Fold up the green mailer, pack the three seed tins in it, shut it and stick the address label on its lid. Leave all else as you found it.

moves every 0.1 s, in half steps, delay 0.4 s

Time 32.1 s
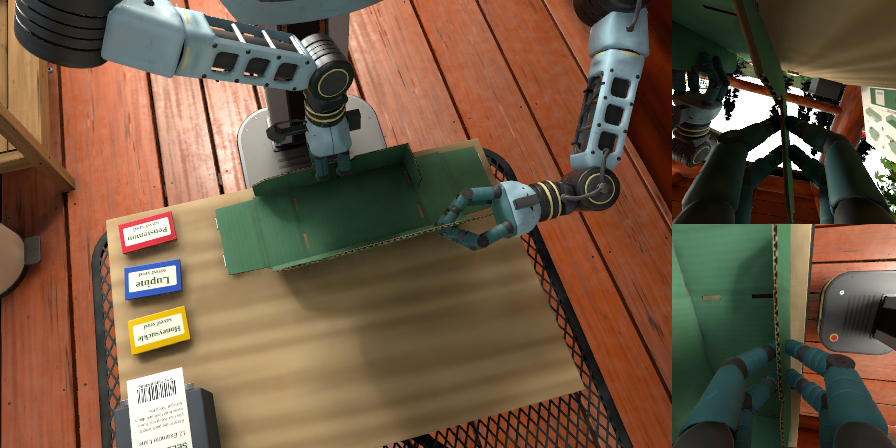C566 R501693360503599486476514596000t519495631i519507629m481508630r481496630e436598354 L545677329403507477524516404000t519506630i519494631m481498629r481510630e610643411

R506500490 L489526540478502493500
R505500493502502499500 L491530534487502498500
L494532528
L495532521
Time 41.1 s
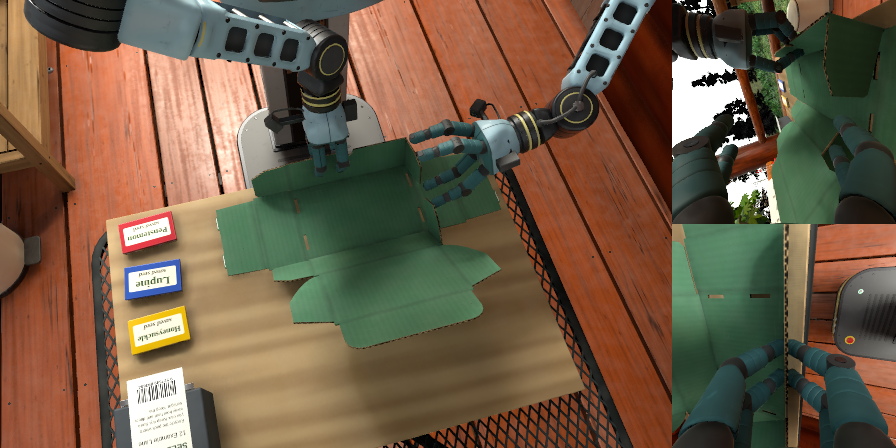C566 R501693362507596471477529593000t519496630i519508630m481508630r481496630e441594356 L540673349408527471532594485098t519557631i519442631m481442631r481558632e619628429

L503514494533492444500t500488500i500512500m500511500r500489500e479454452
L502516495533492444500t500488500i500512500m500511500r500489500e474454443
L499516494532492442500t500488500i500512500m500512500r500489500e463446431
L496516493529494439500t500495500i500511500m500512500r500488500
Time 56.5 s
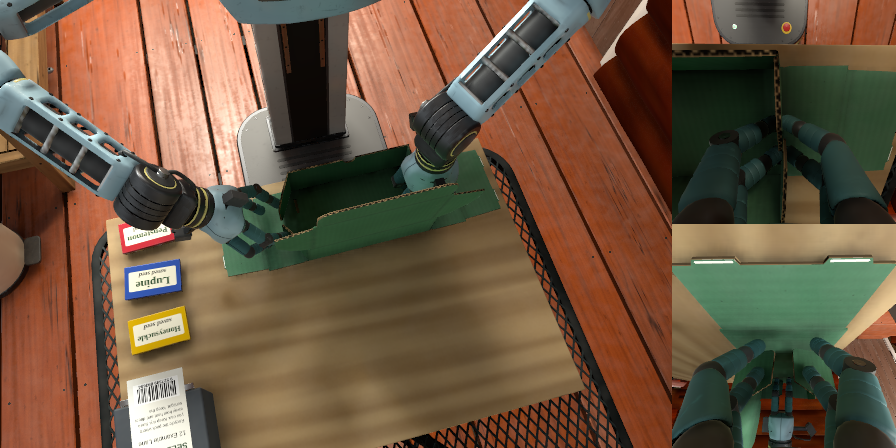C566 R476695336562577516475500597046t519473631i519535635m481529636r481469635e386623370 L540699351500600504597499523000t519503631i519490630m481493628r481507628e587600391

Ri500495498m500492499
Ri500495498m500493499
Rr500502499
Ri500497499m499497499r499503499
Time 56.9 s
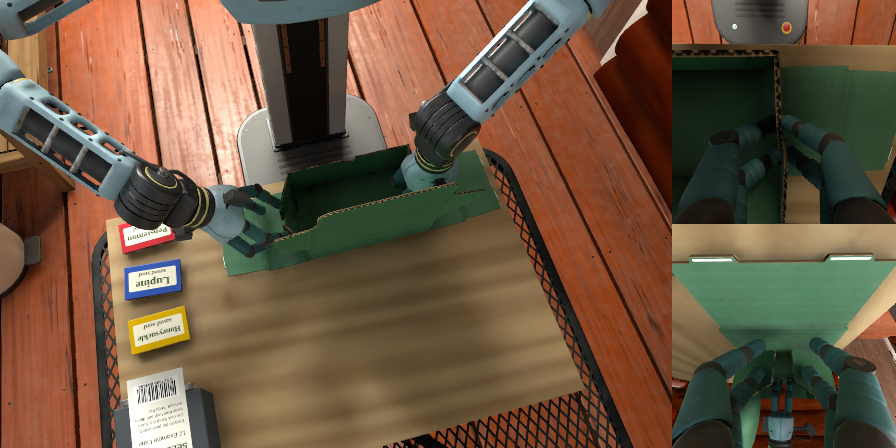C566 R476695336562577516475500597045t519473631i519534634m481528636r481469635e386623370 L540699351500600504597499523000t519503631i519490630m481493628r481507628e587600391

Rm499500499r499503499
hold
hold
R521500505
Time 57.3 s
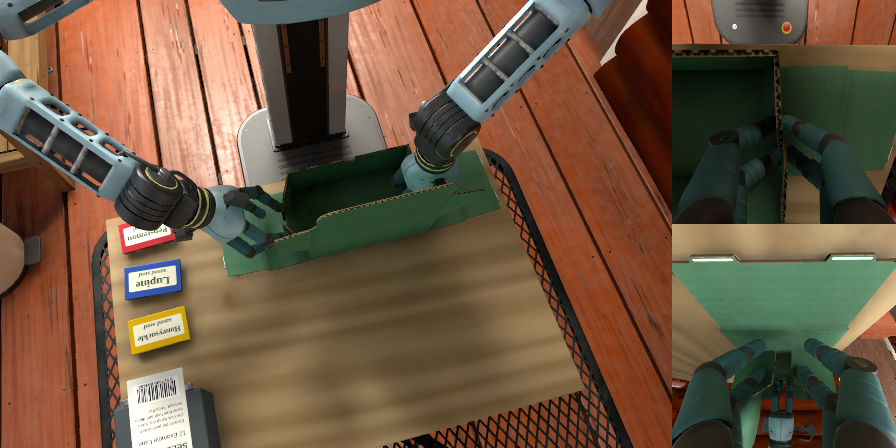C566 R476695336562577516475500597038t519473631i519528632m481522636r481470635e386623370 L540699351500600504597499523000t519503631i519490630m481493628r481507628e587600391

R540500511
R556500515502500499500e533488469
R560502518
R561502517
R556502515
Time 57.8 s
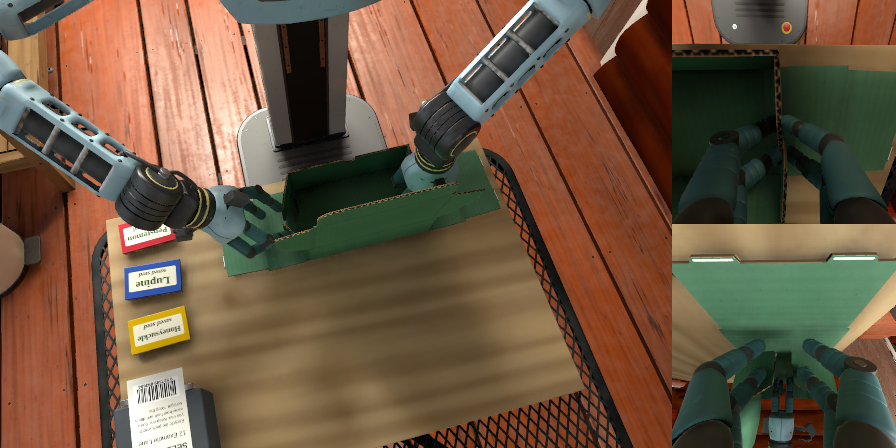C566 R477695336562577516475500597038t519473631i519527631m481523635r481472634e387623370 L540699351500600504597499523000t519504631i519490630m481493628r481507628e587600391

R540502511
R522500507
hold
hold
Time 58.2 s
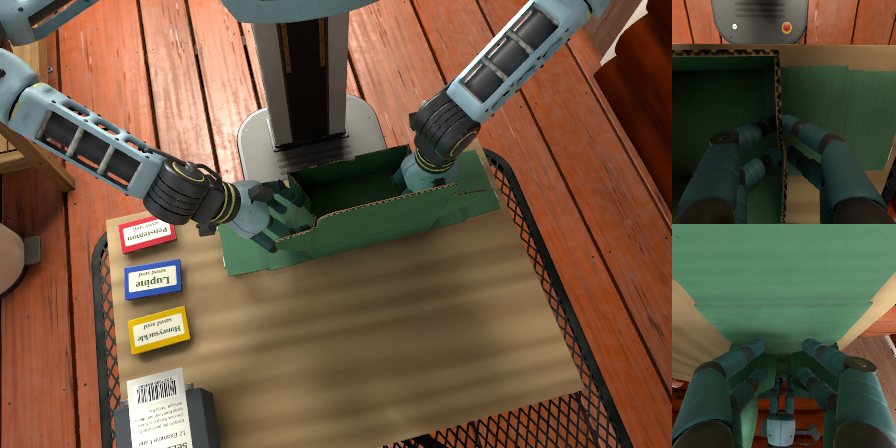C566 R486695338562577516475499597037t519473631i519527631m481522634r481473634e392621365 L540699351500600504597499523000t519504631i519490630m481493628r481507628e587600390

hold
R502502499
R504502500
R505502502t500499500i500501500m500501500r500499500
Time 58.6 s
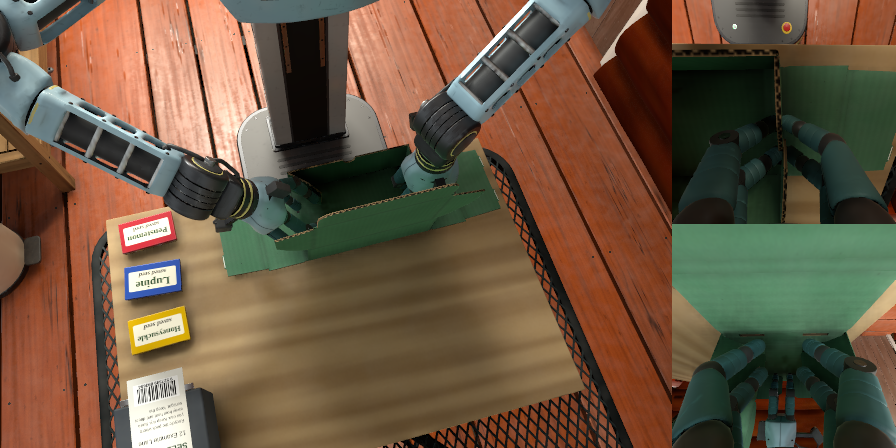C566 R492695340562577516475499597037t519473631i519527631m481522634r481473634e395621362 L540699351500600504597499523000t519503631i519490630m481493628r481507628e587600390

R507502501t500496500i500504500m500504500r500496500
R507502501t500494500i500506500m500506499r500494499
R507502501t500484500i500516500m500526496r500480497
R505502502t500478500i500522500m500536493r500470495
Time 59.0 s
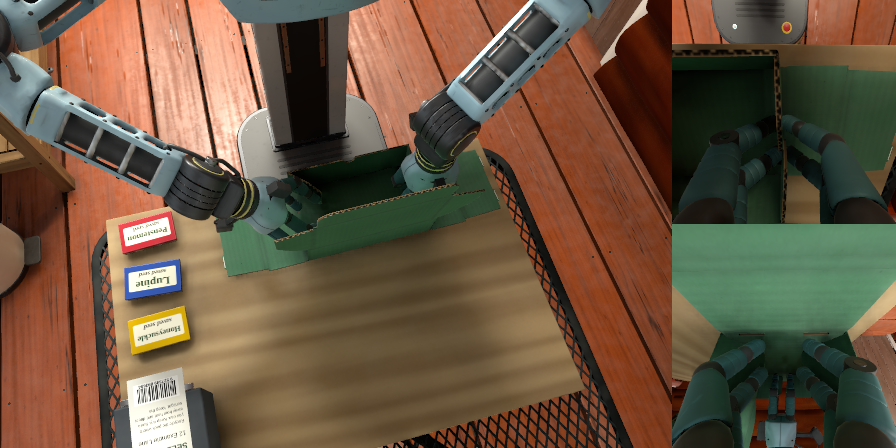C566 R492695340562577516475500597038t519473631i519527631m481522634r481473634e395621362 L540699351500600504597499523000t519503631i519490630m481493628r481507628e587600390

R505502502t500485500i500516500m500534492r500471494
R505500502499500498500m500524493r500479495
R505500502r500488496
R505500502m500510497r500492497
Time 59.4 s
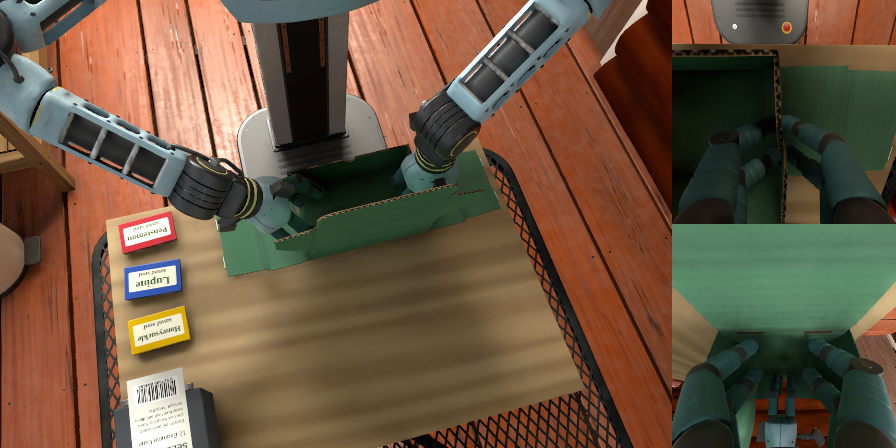C566 R493695340562577516475500597059t519462631i519537632m481535633r481463633e396621361 L540699351500600504597499523000t519503631i519490630m481493628r481507628e587600390

Rm500508499r500493498
R504500503498500501500m500507499
Rm500506500r500494500
Rm500505500r500495500
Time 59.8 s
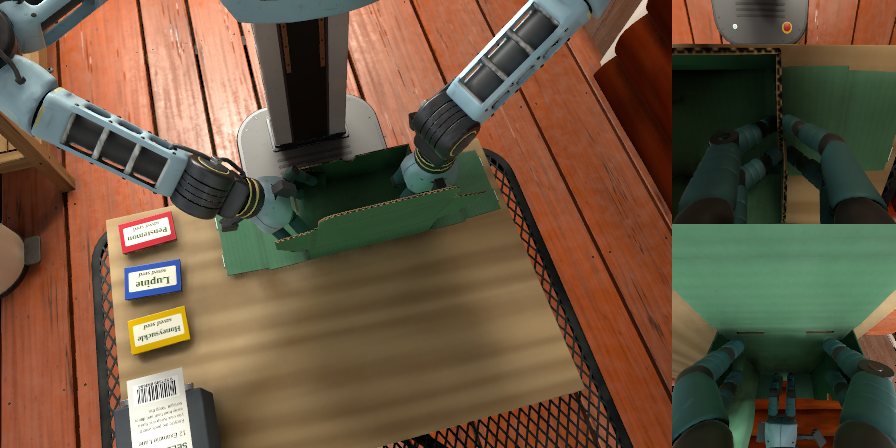C566 R494695340563576516476500597082t519451631i519549632m481555628r481446629e397621361 L540699351500600504597499523000t519503631i519490630m481493628r481507628e587600390

R503502501m500504501r500496501
R486502496t500511500i500489500m500485502r500514502 L498520501
R458500489m500485502r500515501 L498516501
R429498481t500511500i500490500m500486501 L498514501
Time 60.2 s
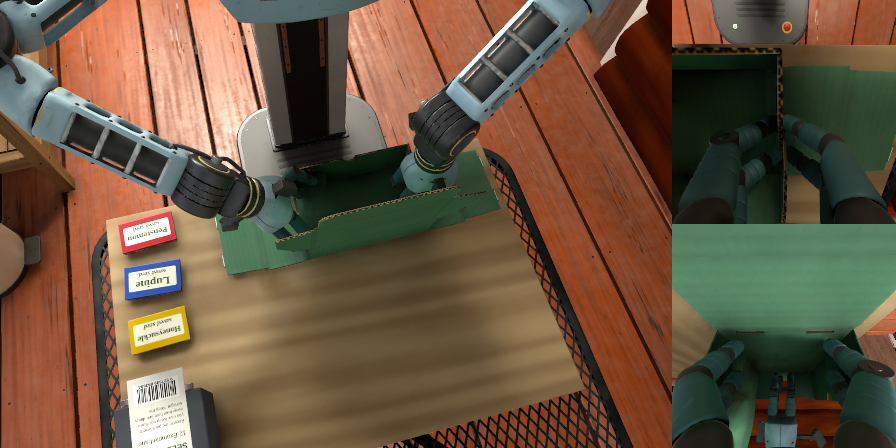C566 R494695340563576516476500597082t519451631i519549631m481555629r481446629e397621361 L540699351500600504597499523000t519503631i519490630m481493628r481507628e587600390

R414498478t500512500i500489500m500488500r500511500
R409498478t500512500i500489500m500488500r500512500
R408498477t500512500i500488500m500488500r500512500
R404486474504500503500t500505500i500489500m500488500r500512500 L498512501504498503500
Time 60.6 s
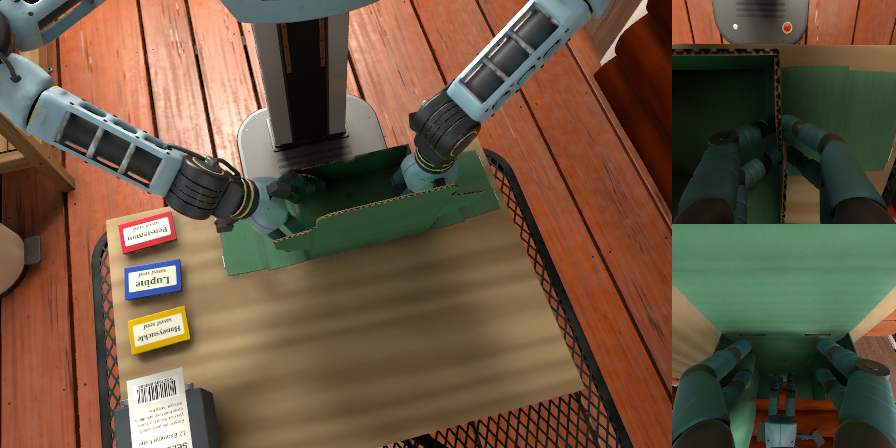C566 R490695339563577515476501597064t519460631i519541632m481543631r481458631e395621362 L540699351500600504597499523000t519503631i519489630m481493628r481507628e587600390

R399468468511500503500t500505500i500494500m500495500r500505500 L499508498511498503500
R406456469527512508500i500495500m500495500r500505500 L499502498516498505500
R428456475549536515500t500506498i500492497m500492498r500507498 L500498496522500507500t499501497
R453462484567560523500t500501500i500498500m500497500r500503500 L502494495522500507500t499503496
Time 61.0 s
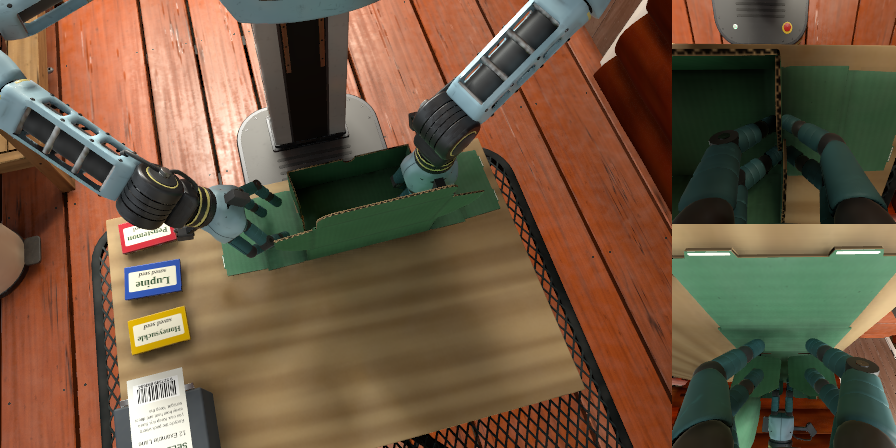C566 R475695336563576515476501597038t519474631i519529632m481530631r481470631e386624370 L540699351500600504597499523000t519503631i519490630m481493628r481507628e587600391

R469468489580576530500 L503492494523500508500t499506496
R477470492585584536500i500502501 L503488496523500508500t499499494i500512494m500512494
R482472492589586539500m500501500 L503488496524500507500t499492495i500508496r500487494
R484472491588586541500 L502488495523500506500
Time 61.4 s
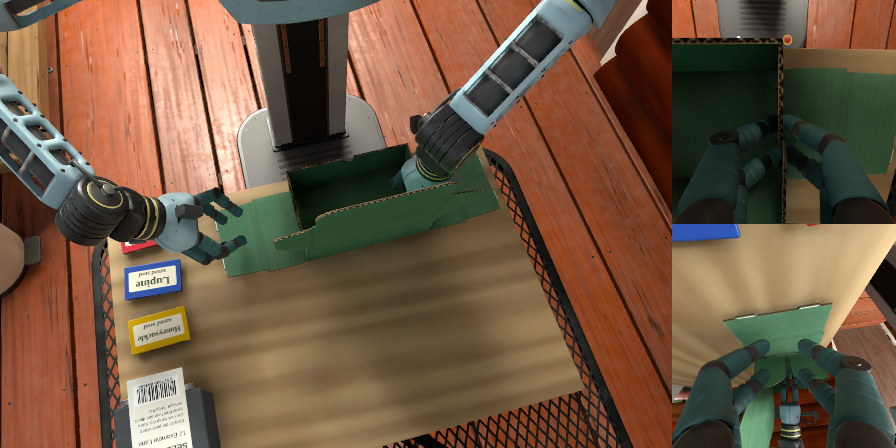C566 R460688331561576522488482598025t519479630i519521631m481522631r481478631e381624376 L540699351497599514597499524000t519506631i519491629m481493628r481507628e587603389

R483472489587586544500e520490478 L502490495523500506500
R484478491584582543500 L503490494523500506500
R484486495581576541500 L503490494524500507500
R485510510568560525500e505512493 L503492494522500507500
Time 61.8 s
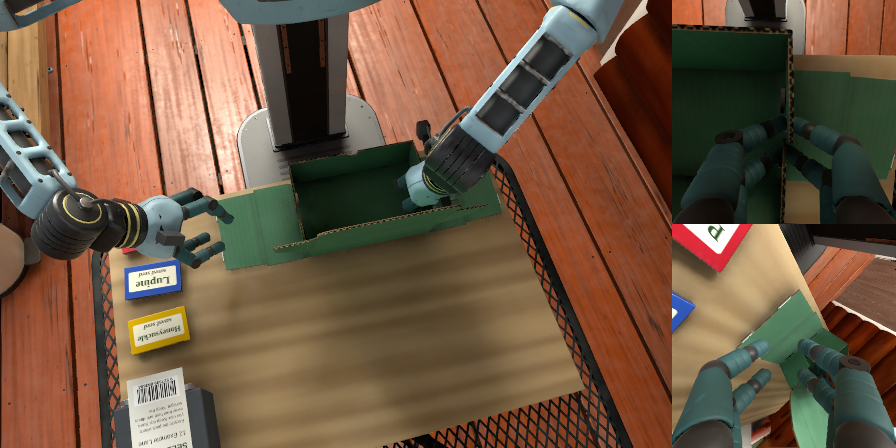C566 R456683329559575530538441571028t519478631i519522631m481522631r481477631e382622375 L540697350494596527597500524000t518511628i519496627m481493628r481507628e586607388

R484544534549540503500e488530511 L503494496519500506500
R487568548530524488500e477544521 L501496497512500505500
R491574548516512483500e481538519 L500498500
R498560535507508487500
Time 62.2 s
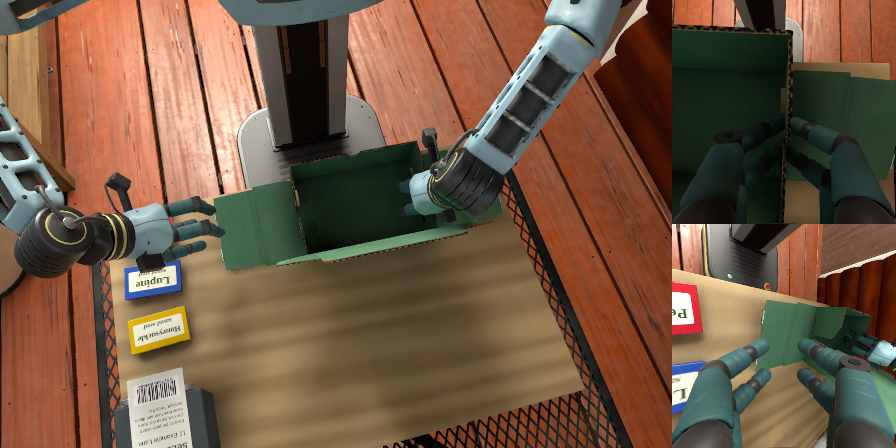C566 R453680328558572539574434512028t519478631i519522631m481523631r481477631e385620372 L540695349491591540597500524000t518510628i519495628m481493628r481507628e584611385

R501536520
hold
hold
hold
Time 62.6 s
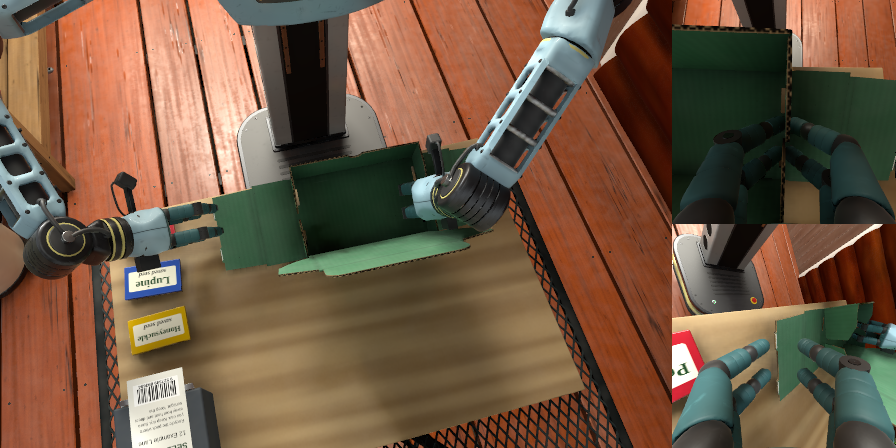C566 R451690335567561542571430489028t519478631i519522631m481523631r481477631e383626374 L540694348489588545597500524000t518510628i519495628m481493628r481507628e582614383

hold
hold
R502498504
hold
hold
R502498504
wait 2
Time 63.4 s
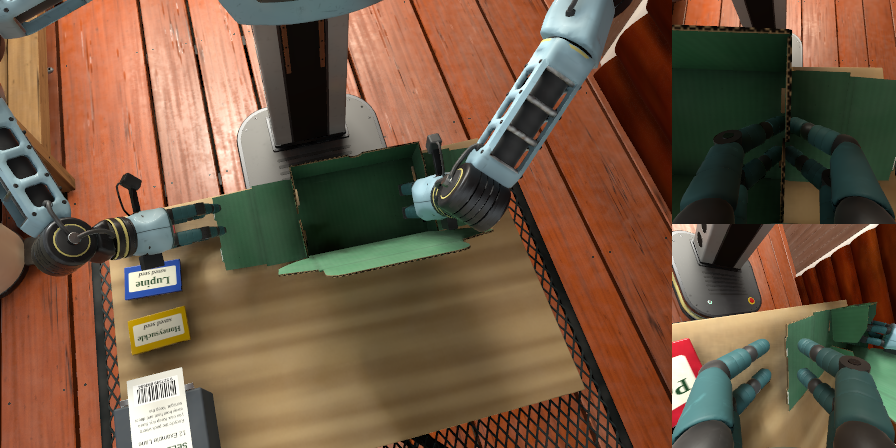C566 R451693336569560542569429487028t519478631i519522631m481523631r481477631e382627375 L540694348489588545597500524000t518510628i519495628m481493628r481507628e582614383

hold
R513498516499498498500
R526498527
R544498531
R551496527 L502502504500500500500
R541494517489500497500 L499508507488500495500
R524492510479502491500 L499514512476500493500
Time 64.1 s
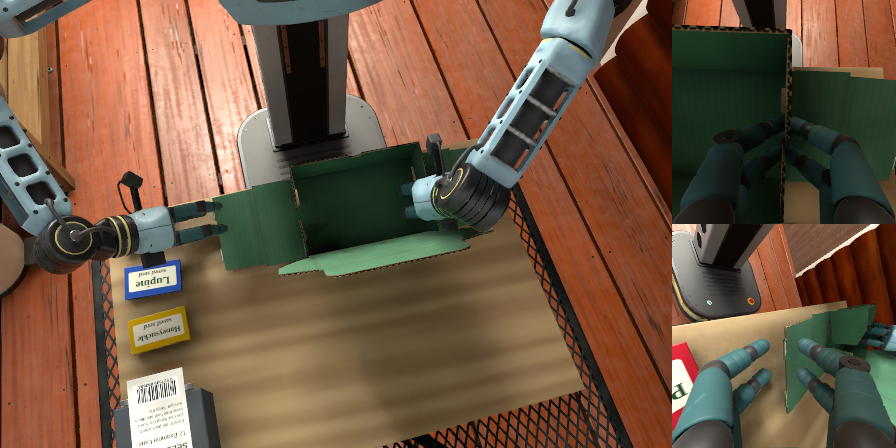C566 R452693337569559542569429488028t519478631i519522631m481523631r481477631e382627375 L540694348489588546597500524000t518510628i519495628m481493628r481507628e582614383

R507496510470502486500 L499518514465500489500
R501502511468502483500 L500520516460500489500
R498506513468502483500 L500520516460500489500e512456523
R497506511468502483500 L499522514461500491500e504458520
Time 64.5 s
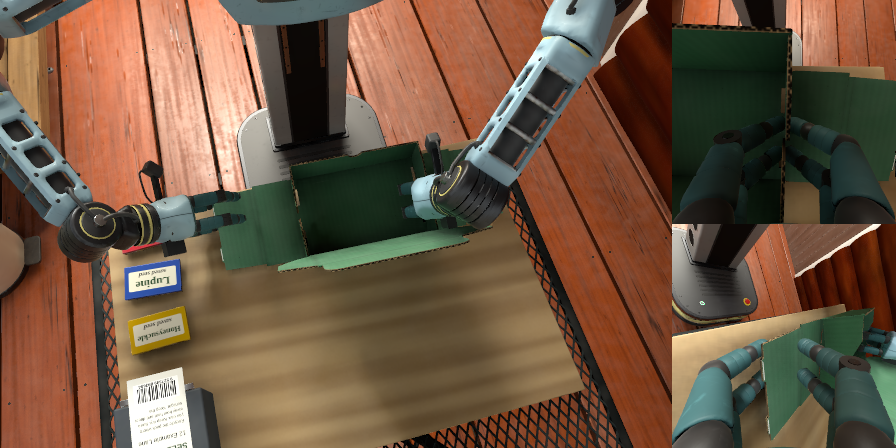C566 R459693341569560541569428490028t519478631i519522631m481523631r481477631e382627375 L540694348490590542597500524000t518510628i519495628m481493628r481507628e582613384

R497504511471500484500 L498520513467500493500
R498502510476500485500t500500499 L498518513471500493500
R500498509484500491500 L498520508485500485500
L497522506497500477500
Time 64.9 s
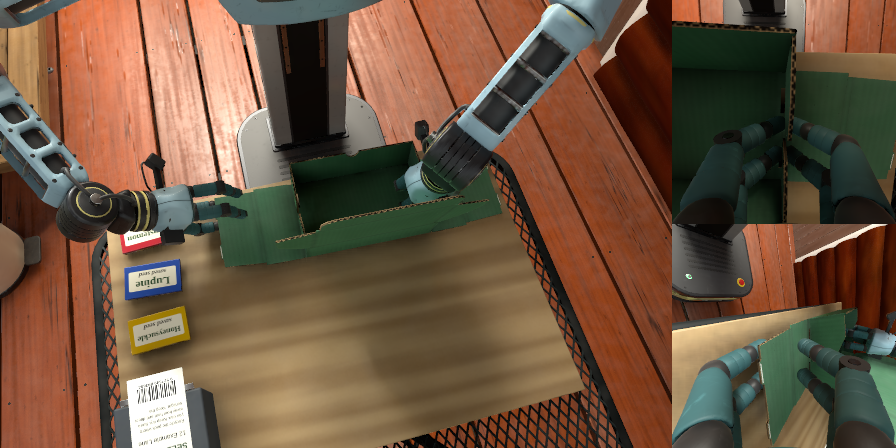C566 R460693342575560529561421503028t519477631i519522631m481523631r481477631e378629382 L540698350496598520597499524000t518510628i519495628m481493628r481507628e586606388

R501496502 L498520505505500479500
hold
hold
hold
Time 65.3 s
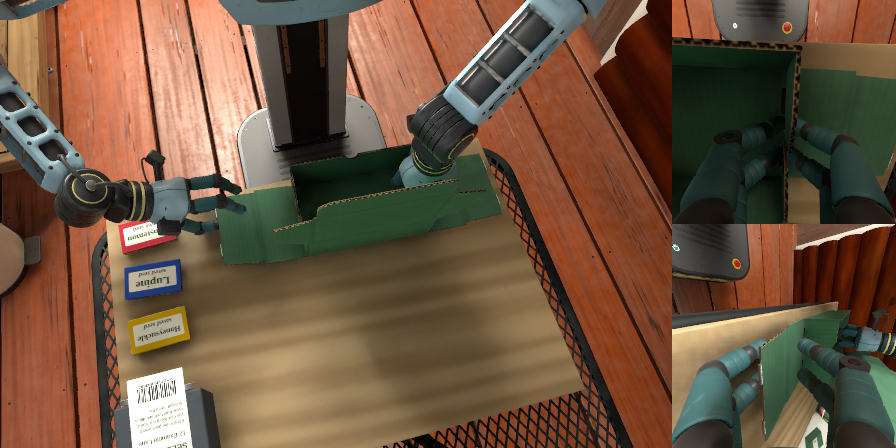C566 R459694344579557521555418514028t519477631i519522631m481523631r481477631e375630388 L539699350502600504597497524000t517509628i519495628m481493627r481507628e585600390

Rt500500501
hold
R503500496t500504500i500494500m500495500
R504500491500502500500t500506500
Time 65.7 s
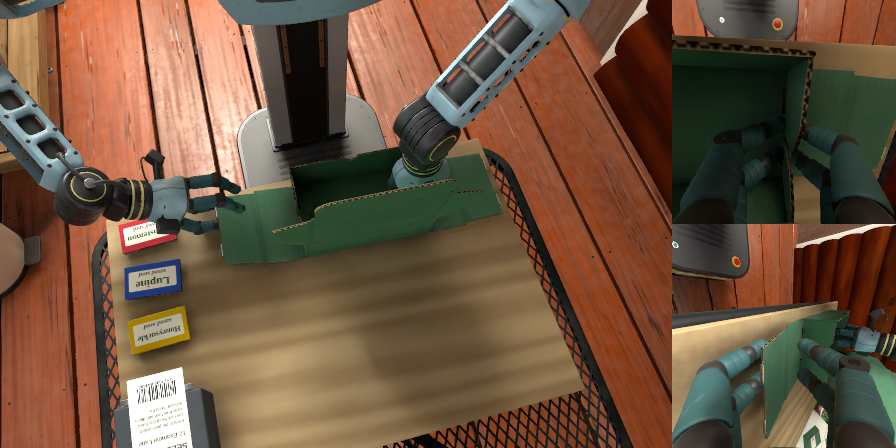C566 R459693344580557520555418515028t519477631i519522631m481523631r481477631e374630388 L539700350510599505596489524000t517509628i519495628m481494627r481507628e580598388

R505502484t500503500i500494500m500495500
R506502481502504499500t500499500i500494500m500495500
R507502478i500494500m500495500
R508504480i500494500m500495500
R507504478500502500500i500494500m500495500
R506504481500504500500i500494500m500495500
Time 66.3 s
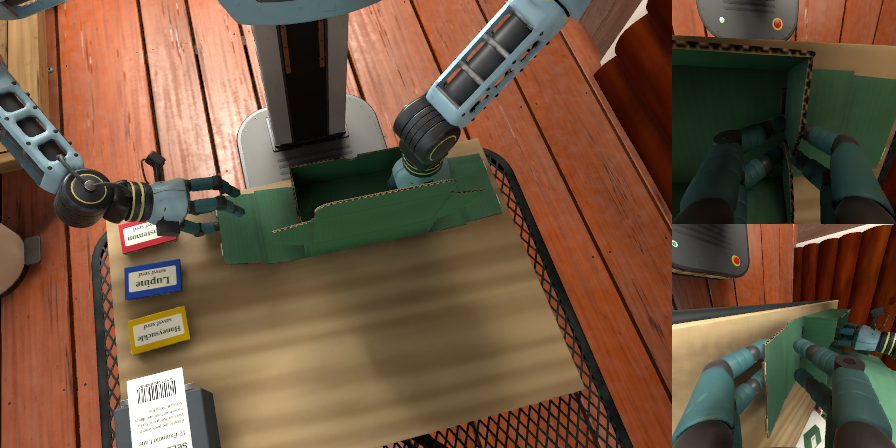C566 R460694342580557520555418514020t519481631i519517631m481518631r481477631e375630387 L539700350510599505596489524000t517509628i519495628m481494627r481507628e580598388

R505502479i500494500m500495500
R505502479500504500500m500495500
R507500483m500495500
R506496490t500506498i500492496m500493497r500508498
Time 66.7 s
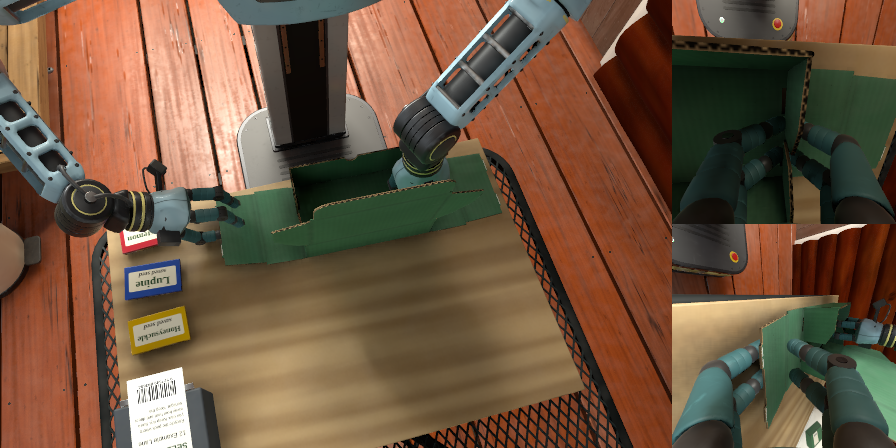C566 R460694339580556519555417513016t519478631i519510631m481513631r481477631e376630384 L539700350510599505596489524000t517509628i519495628m481494627r481507628e580598388

R507490496t500517493i500478486m500479487r500525490
R509482500t500526488i500467474m500469476r500537480e499490498
R513474502t500524487i500468471m500471475r500535477
R518466504499500503500t500522488i500469472m500474478r500534478
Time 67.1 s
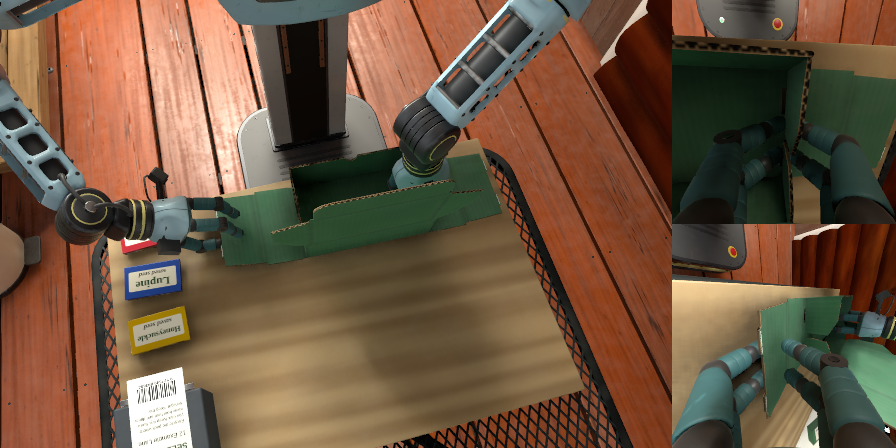C566 R461695335581556518555417512010t519478631i519505632m481507631r481477631e378630382 L539700350510599505596489524000t517509628i519495628m481494627r481507628e580598388

R523462506i500469473m500475479
R532458508498500505500r500533479
R537456510498500505500t500521489m500474479
R544456510498500505500
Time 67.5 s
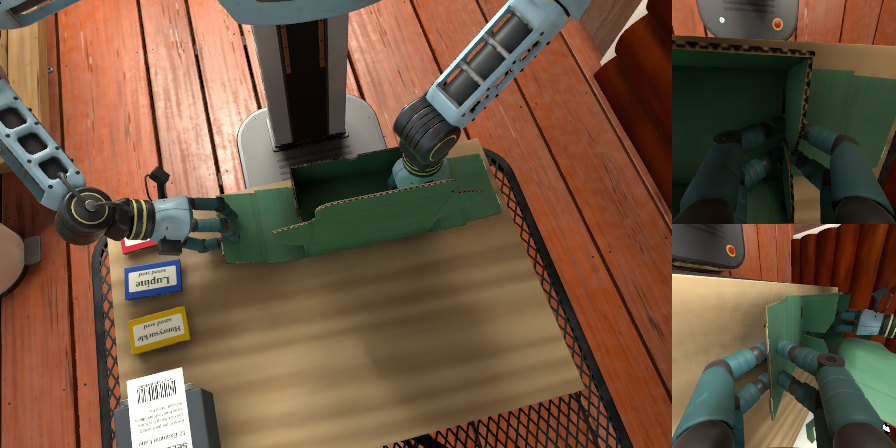C566 R462693335581556518555417511000t519485629i519498628m481498626r481486629e378629381 L539700350510599505596489524000t517509628i519495628m481494626r481507628e580598388

R550460512498500505500
R555466514
R550476512499498503500
hold
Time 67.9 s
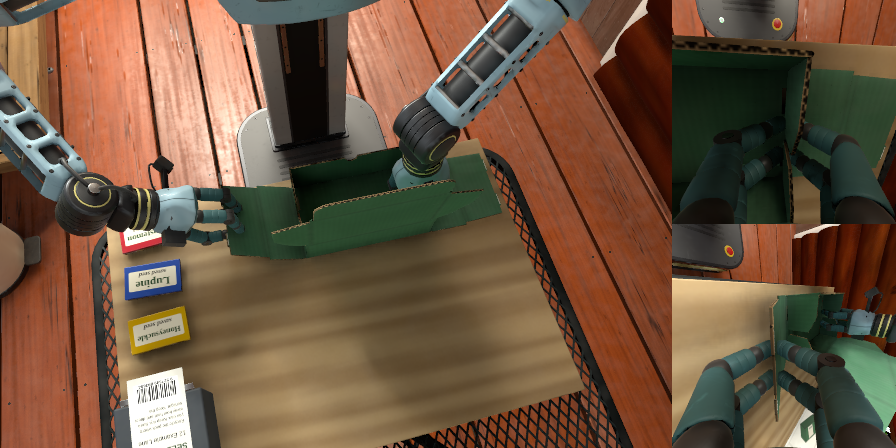C566 R465686335579559517558419512000t519486628i519498628m481498627r481486629e377627382 L539700350510599505596489524000t517509628i519495627m481494626r481508628e580598388

hold
R511502503500500500500
hold
R508504502
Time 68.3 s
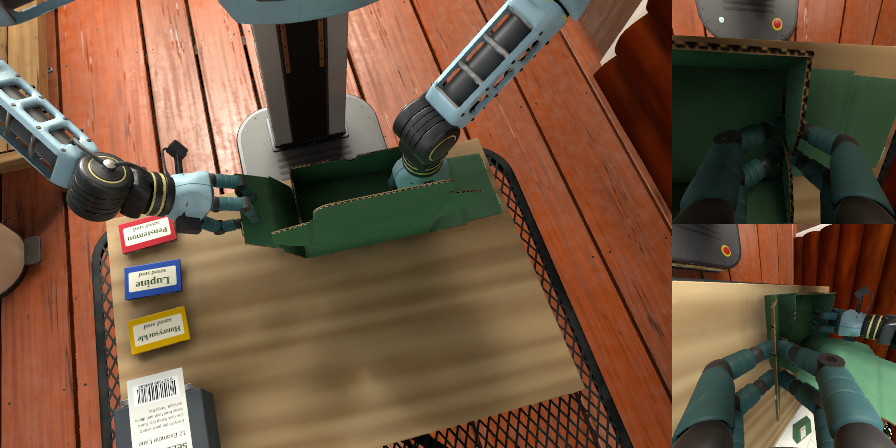C566 R472679337577561516560421512000t519486628i519498628m481499627r481486628e379625380 L539700350510599505596489524000t517509628i519495627m481494626r481508628e580598388

Rt500520490i500468472m500473477
Rt500516493i500474480m500478484r500525486
R508500502501500497500t500505498i500490494m500492495r500509496
R508496502502500495500t500499500i500501500m500501500r500499500
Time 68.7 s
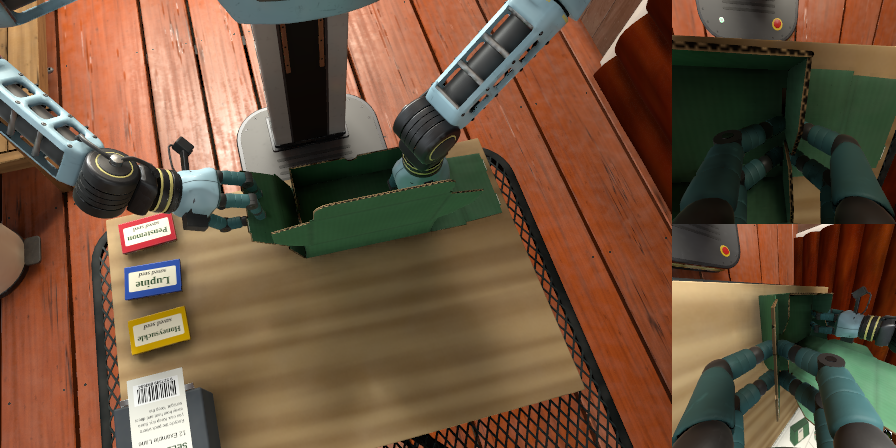C566 R474679337577562516560421513000t519486628i519499628m481499627r481486628e379625380 L539700350510599505596489524000t517509628i519495627m481494626r481508628e580598388

R508492502502500492500t500497500i500503500m500503500r500497500
R508492502502500490500t500495500i500504500m500504500r500495500
R505490502502500490500t500490502i500520501m500518502r500491502
R504488503502500490500t500489502i500522501m500521502r500489502
R503486501502500492500t500493502i500516501m500516502r500489502
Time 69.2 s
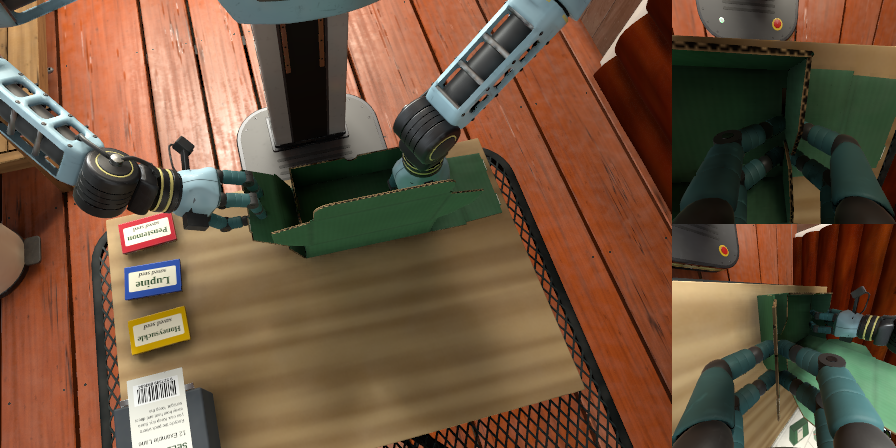C566 R474678337578561516560421512000t519485628i519500629m481500627r481485628e379625380 L539700350510599505596489524000t517509628i519495627m481494626r481508628e580598388

R505486502503498489500t500500501i500507501m500508501r500491501
R508484502507498478500t500502500i500497500m500498500r500501500
R513484502509500466500t500508499i500487497m500487497r500515497
R519482506510500454500t500504499i500492498m500492498r500511498
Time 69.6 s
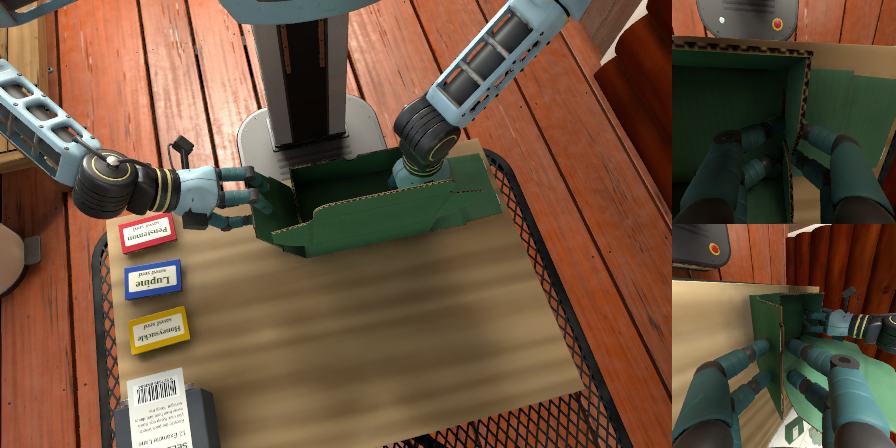C566 R475676337581556517555417512023t519476630i519515630m481515629r481477630e378626380 L539700350510599505596489524000t517509628i519495627m481494627r481507628e580598388

R528482506510500447500t500504500i500494499m500494499r500509499
R533484507513500443500t500503500i500496500m500497500r500506500
R538486507513502443500m500497500 L503518505
R536492508511502449500t500498501i500511502m500510503r500496502
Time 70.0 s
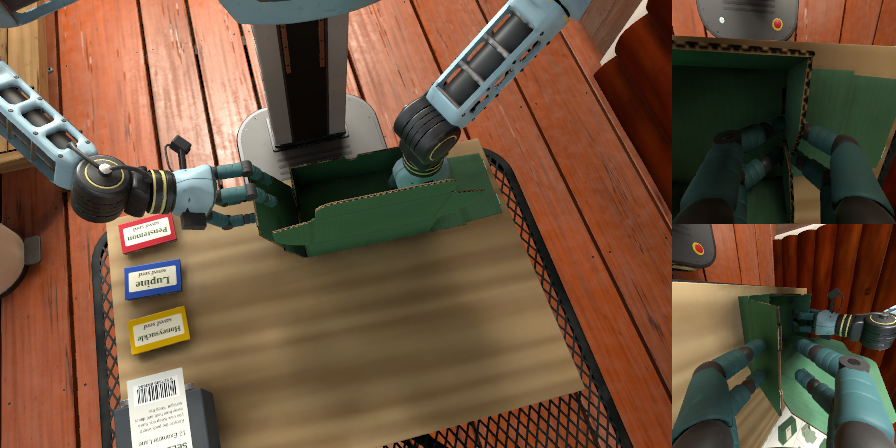C566 R476674338586547519546412509026t519475630i519518630m481518630r481474630e378627381 L539700350510599505596489524000t517509628i519495627m481494626r481508628e580598388

R535494506509502457500r500493502e523526472
R525498505506502472500m500510502r500492502
Rr500494501
hold
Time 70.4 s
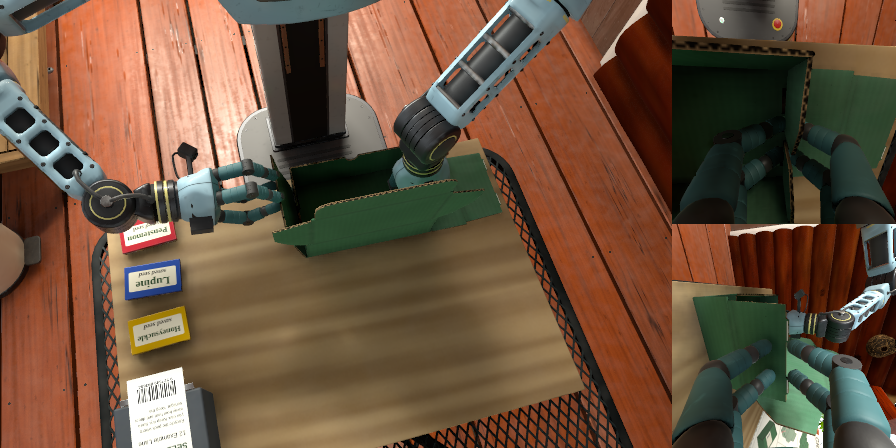C566 R481670339596516521516401503014t519480630i519511629m481511628r481483630e380631378 L539700350510599505596489524000t517509628i519495627m481494626r481508628e580598388

Rr500496500
hold
Rr500498500
hold
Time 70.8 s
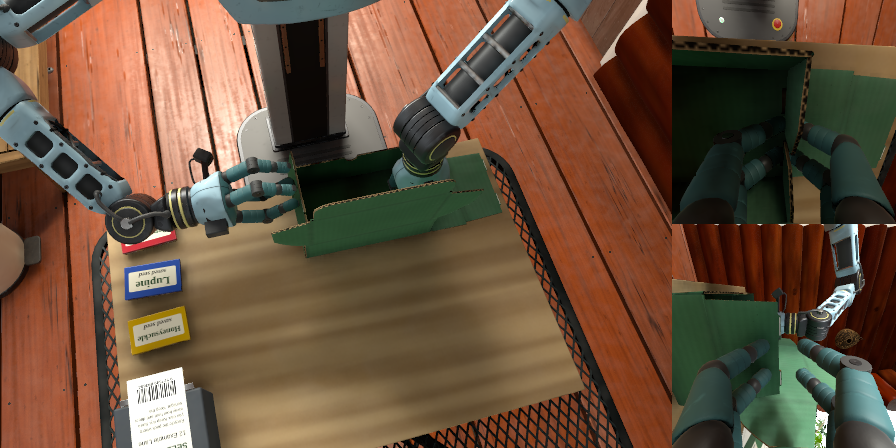C566 R485669339598497521497400500028t519477631i519522631m481522631r481477631e383634375 L539700350510599505596489524000t517509628i519495627m481494626r481508628e579598388

hold
R504500503r500500501
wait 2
Rr500501500
hold
R504500500
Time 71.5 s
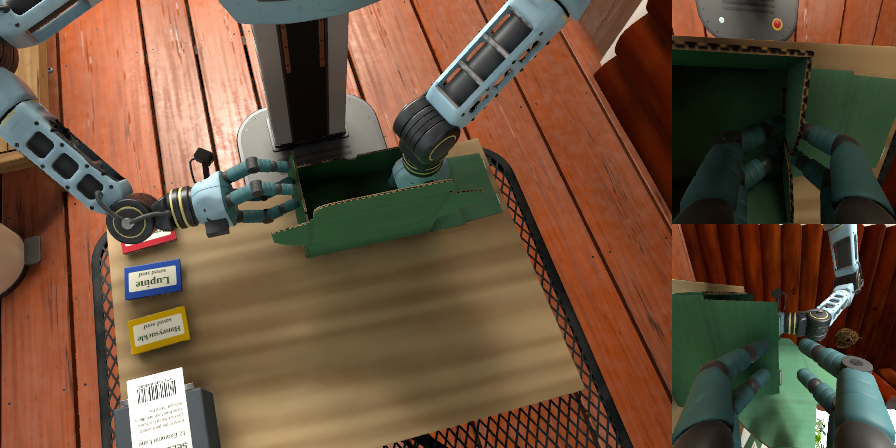C566 R485669340598496520496400500029t519477631i519523631m481522631r481475631e383635375 L539700350510599505596489524000t517509628i519495627m481494626r481508628e579598388

hold
R503516501r500501499
R501542502500498500500
R498566501r500501500
R496578500
R498572501501500506500
R501560502497500515500r500498501
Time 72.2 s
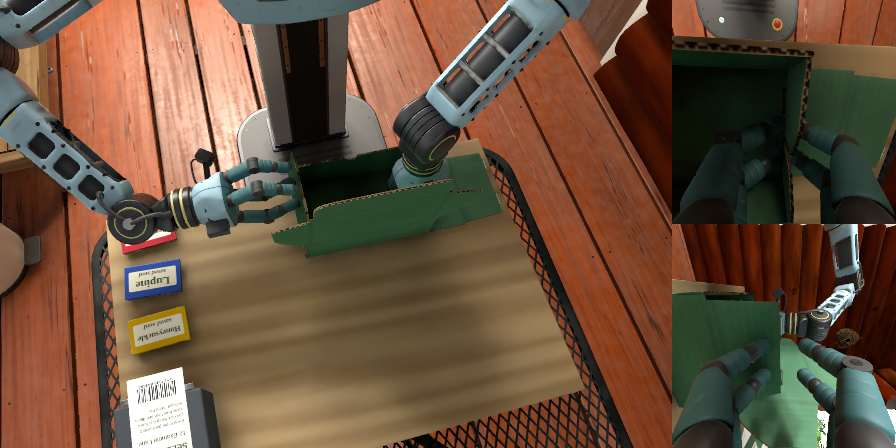C566 R485670340598496520496400500029t519478631i519523631m481522631r481477631e383635374 L539700350510599505596489524000t517509628i519495627m481494626r481508628e579598388

R508538502495500530500t500496501r500495501
R511518503491500543500
R514502504487500557500t500497501r500493502
R514494504483500566500r500494501e489430501
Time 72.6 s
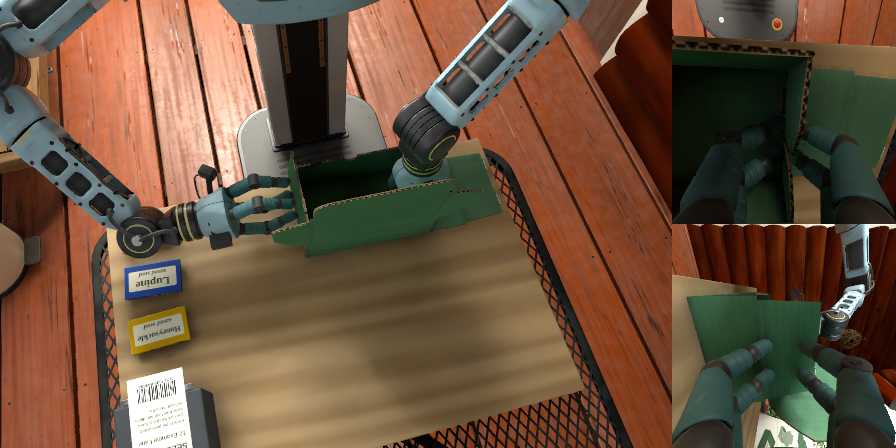C566 R484682340598497521498400499026t519480630i519523631m481522631r481481630e386639372 L539700350510599505596489524000t517509628i519495627m481494626r481508628e579598388

R515492503484500572500t500500501e499424498 L503516505504500503500
R515492503482500573500t500501499r500499500e510426488 L503514505503500505500
R516494500483500570500r500502500e521434480 L503512505502500508500
R516496500483500566500m500498500e534442470 L503512505502500508500
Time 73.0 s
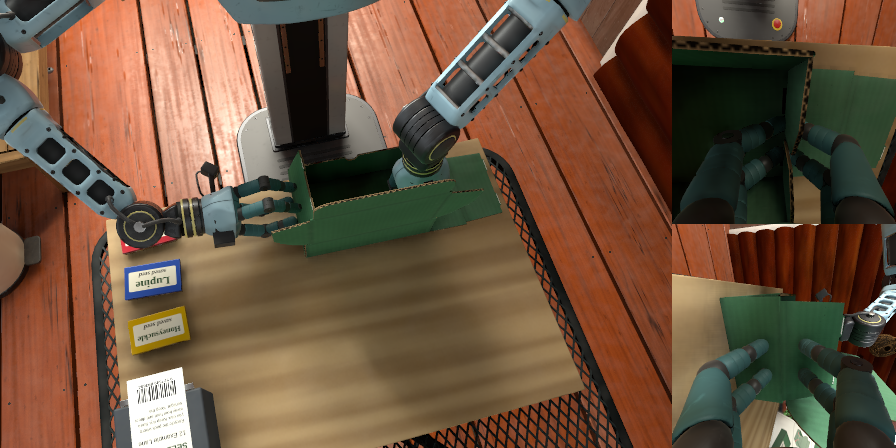C566 R485686340595523521522403504030t519476631i519523631m481524631r481477631e385635372 L539700350510599505596489524000t517509628i519495627m481494626r481508628e579598388

R516498500484500563500e543442466 L503510505500500509500
R515502503486500562500e555446459 L503508505500500509500
R517506502486500559500e561454456 L503506505
R518512504486500555500e571456455
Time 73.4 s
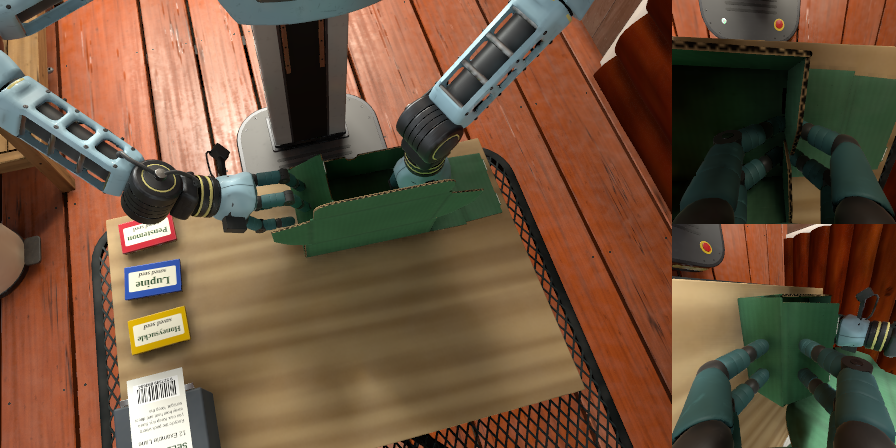C566 R487686341578560518558420512030t519477631i519523631m481523631r481476631e385624371 L539700351508600505597491524000t517509628i519495628m481494627r481507628e581598388

R518516504487502552500e578456456
R518518504487502552500m500500501e593448457
R517520502485500553500
R515526503485500553500
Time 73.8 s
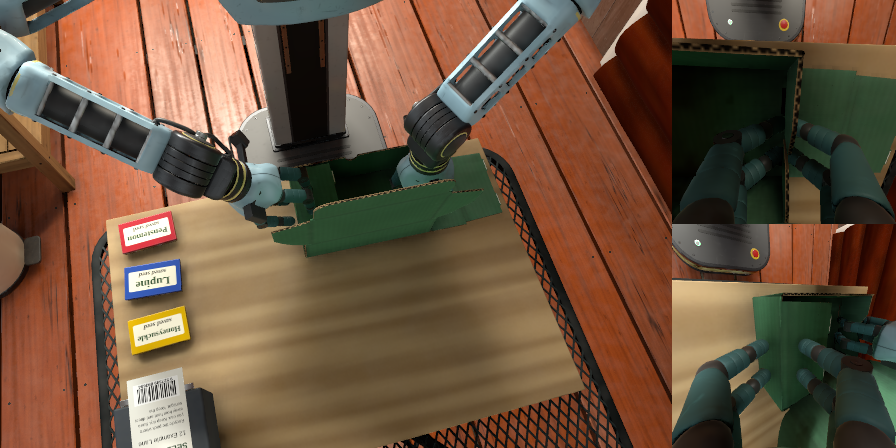C566 R488687341553584513582445518030t519477631i519523631m481522631r481477631e393615365 L539699351504600504597495524000t517509628i519495628m481493627r481507628e583599389

R512532505486500555500i500499501
R509536504488500554500
R506530503490500544500
R505520502492500527500t500501501r500501500
